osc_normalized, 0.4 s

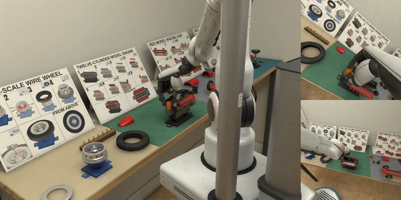R 486 -118 116, 4 2 -100, 97 25 5, 10, tips 18 44 176, 28 87 178, 9 63 98, -14 59 88, -31 58 79. Base. Camera -469 675 641, 75 -54 -38, -60 -80 -5

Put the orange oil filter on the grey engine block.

[-0.001, 0.002, 0.001, 0.000, 0.000, 0.000, 1.00, 0.004, 0.080, -0.005, 0.010, -0.084, -0.017, 0.000, 0.000, 0.000, 0.000, 0.000, 0.000, 0.000, 0.000, 0.000, 0.000, 0.000, 0.000]
